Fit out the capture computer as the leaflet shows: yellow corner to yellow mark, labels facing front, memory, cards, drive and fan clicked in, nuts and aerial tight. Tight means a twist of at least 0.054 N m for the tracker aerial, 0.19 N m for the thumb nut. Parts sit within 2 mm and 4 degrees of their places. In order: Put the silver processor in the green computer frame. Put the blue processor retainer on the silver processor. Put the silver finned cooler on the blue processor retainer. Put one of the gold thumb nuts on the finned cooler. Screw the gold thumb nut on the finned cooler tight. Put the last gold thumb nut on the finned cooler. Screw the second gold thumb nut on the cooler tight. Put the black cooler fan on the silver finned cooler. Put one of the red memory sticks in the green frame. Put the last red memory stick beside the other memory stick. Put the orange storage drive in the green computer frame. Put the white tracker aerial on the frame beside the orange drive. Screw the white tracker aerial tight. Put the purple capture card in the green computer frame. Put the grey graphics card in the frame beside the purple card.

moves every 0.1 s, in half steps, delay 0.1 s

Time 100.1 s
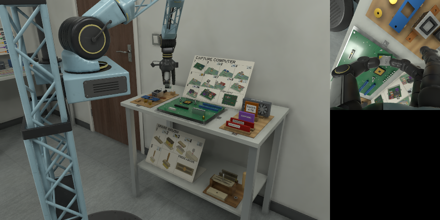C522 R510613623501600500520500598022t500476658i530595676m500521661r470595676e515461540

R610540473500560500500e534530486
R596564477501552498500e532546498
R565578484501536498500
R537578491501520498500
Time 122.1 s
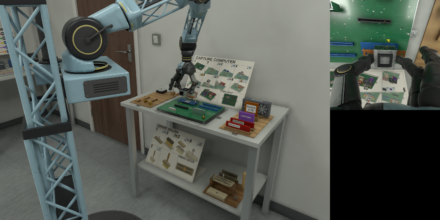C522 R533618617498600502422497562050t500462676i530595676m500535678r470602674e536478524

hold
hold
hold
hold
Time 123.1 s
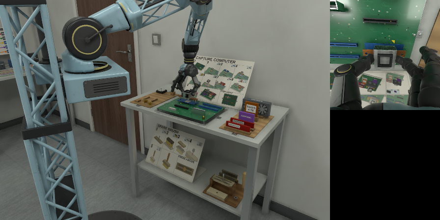C522 R534619617498600501422498562050t500462676i530595676m500535678r470602674e536478524

R498508499
R498516499
R501514498
hold
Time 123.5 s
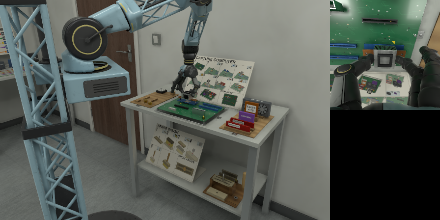C522 R534621617498600501422498562050t500462676i530595676m500535678r470602674e536480524

R501498498
hold
hold
R500512500
R500524500t500514497m500479495r500505497
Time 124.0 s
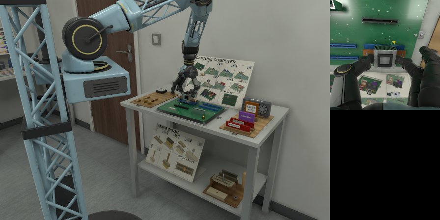C522 R534621617498600501422498562050t500462676i530595676m500535678r470602674e536480524

R499522502t500505499m500493499r500502499
R499506502502498501500t500499500m500501500r500501500
Rr500499500
Rt500499500
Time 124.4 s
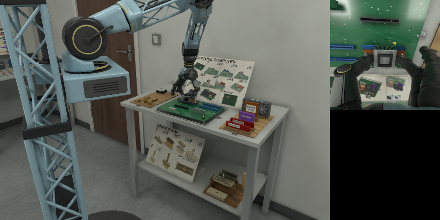C522 R534624617498600502421497562053t500460676i530595676m500536678r470602674e537482525

Rt500499500m500501500r500498501
Rt500497500i500505498m500503500r500501500
Rt500496500m500505500
Rt500496500i500505498m500504500r500503499
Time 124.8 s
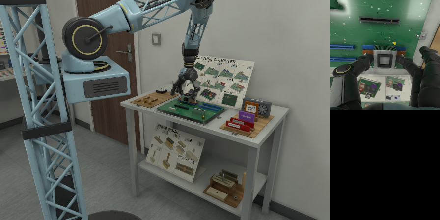C522 R534624617498600502421497561056t500459676i530597675m500538678r470602674e537482525

Rt500498500i500510494m500502500r500510494
Ri500516490r500513491
Rt500501500i500516490r500511493
Ri500514491r500513490
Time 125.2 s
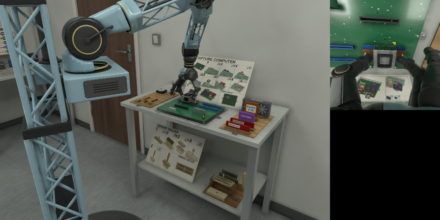C522 R534624617498600502421497561062t500456676i530609668m500541678r470610669e537482525

Ri500510492
Ri500508494r500508493
Ri500505495r500506494
hold
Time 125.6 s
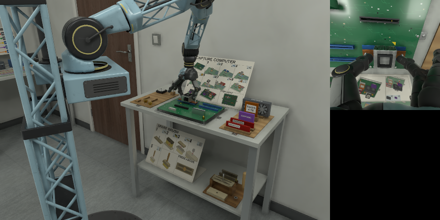C522 R534624617498600502421497561061t500457676i530622659m500541678r470621661e537482525

Ri500501499
hold
hold
Rr500501500
hold
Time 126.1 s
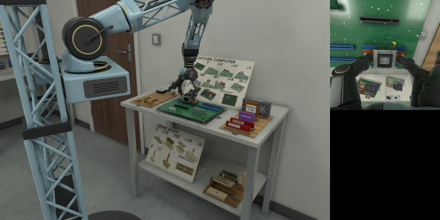C522 R534624617498600502421497561061t500457676i530624657m500541678r470624657e537482525

R501500498
hold
hold
hold
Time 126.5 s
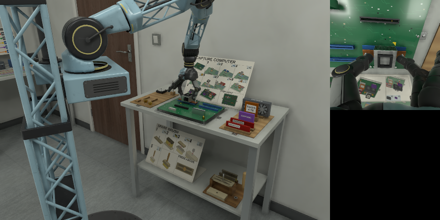C522 R534624617498600502421497561061t500457676i530624657m500541678r470625657e537482525

R492468499500498500500t500502500m500498500
R477438501500494500500t500505500m500495500e492460487
R435432504500484500500t500509500m500491500e482452496
R395456505499474502500t500511500m500489500e474460515
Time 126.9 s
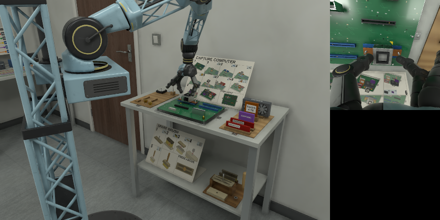C522 R529615617498600502418497558054t500460676i530624657m500537678r470625657e535475523

R367484508499468502500t500503499m500496499e468474534
R363502507500466500500t500512497i500496504m500482495r500497502e468490544
R363520505499466502500t500502500i500501500m500498500r500499500
R367530506499466502500t500504501m500498501r500501499
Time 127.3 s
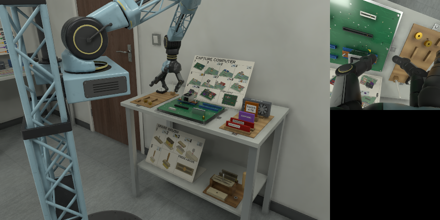C522 R505614618498600502408497540034t500468675i530623658m500525676r470623658e530471529

R371540508499468502500t500503500i500501499m500497500r500501499
R380544506499470502500t500514496i500497502m500479493r500496504e465528562
R410546506499476502500t500501500i500501499m500501500r500500501e475534551
R441542501499484502500i500504497m500506502r500501499e484532537
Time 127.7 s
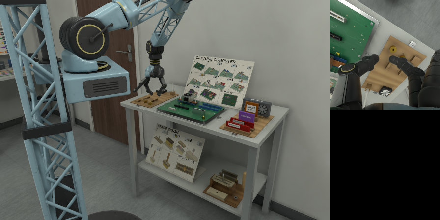C522 R480622620496600500402496519017t500475674i530620661m500516674r470623659e523474541

R470526501i500505496e494518519
R490510499502498501500m500506502
Ri500501499r500504496
Rr500503497
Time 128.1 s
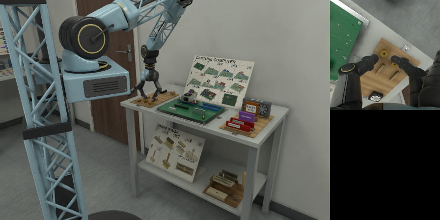C522 R475627620496600500401496514032t500471675i530624657m500526678r470621661e521479546

hold
R499508502
R499524502r500503497
R499538502
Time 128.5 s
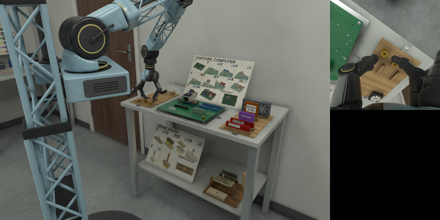C522 R475629621496600501401496514032t500471676i530624657m500527678r470620661e521480547

R500544500r500503497
R501534498r500503497
Rr500503497
Rr500506494
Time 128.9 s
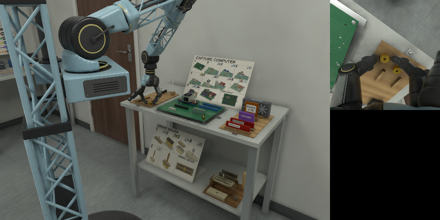C522 R475635621496600500401496514032t500471675i530624657m500527678r470618663e520484550

hold
R500500500t500503500m500497500
Rt500504500m500495500
hold
Rt500504500m500495500
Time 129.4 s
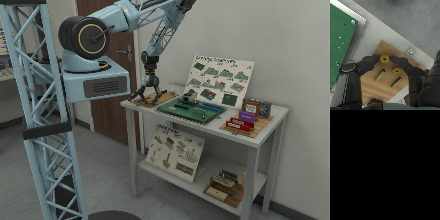C522 R475635621496600501401496514026t500474675i530624657m500523678r470619662e520484550

Rt500504500m500495500
Rt500504500m500495500
Rt500499500m500499500
Rt500505499i500498502m500491497r500505496
Rt500510496i500493506m500483493r500501499
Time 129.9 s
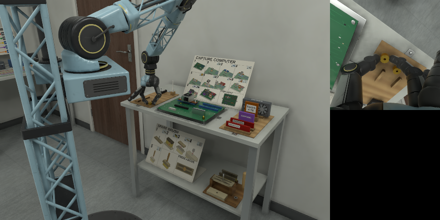C522 R475635621496600501401496514021t500476676i530624657m500520679r470619662e520484550

Rt500515494m500477490r500496503
Ri500493506r500492506
Rt500515495i500492506m500478491r500493505
Ri500492506r500496503
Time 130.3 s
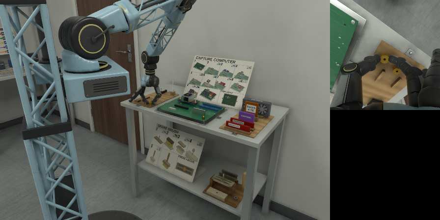C522 R475635621496600501401496514017t500477675i530618663m500518677r470611668e520484550

Ri500492506
Ri500492505r500501499
R500496500
R500474500i500498501
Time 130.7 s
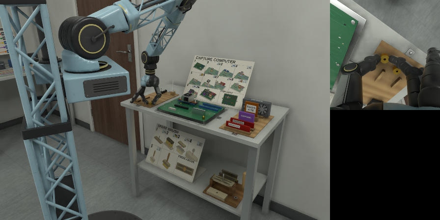C522 R475635621496600501401496514017t500478675i530607671m500518678r470608670e520484550

R507450498500496500500i500496502r500497502e508470477
R536432493500480500500i500495502r500495503e526466454
R570432485501462498500e543472434
R598440484501448498500i500495502r500498501e552484425
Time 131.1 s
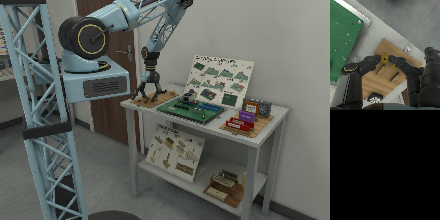C522 R479625620496600500400496506017t500478675i530602673m500518678r470605672e524478542

R608450481501440498500i500494503r500498501e555496423
R614460481498438499500
R616468480498436499500
R614476481498438499500i500498501r500498501
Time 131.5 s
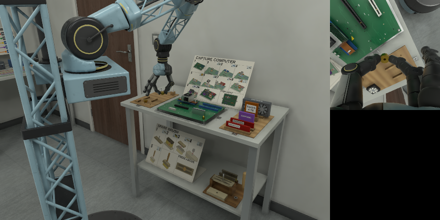C522 R501616616497600499406497465017t500478675i530596676m500518678r470603673e535478526

R612482480501438498500
R614490479500438500500e540528442
R616498480500436500500r500498501e539538446
R612510480498438499500e534544456
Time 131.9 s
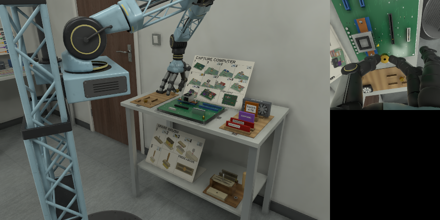C522 R523612611498600497430496429017t500478675i530595676m500518678r470601674e543483514

R605528482498442499500
R587544485498452499500
R558554492500468500500
R527548496501484498500
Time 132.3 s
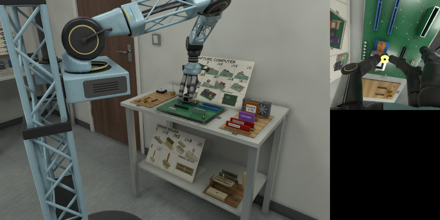C522 R543619608498600495461494408017t500478675i530595676m500518678r470600674e547493510

R507526498501494498500
R500508500
hold
hold
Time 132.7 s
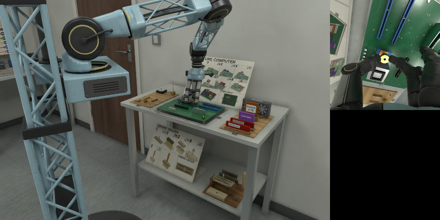C522 R545624607499600495466495406017t500478675i530595676m500518678r470600675e548495511

hold
R500512500
R500522500e504520501
R499520502
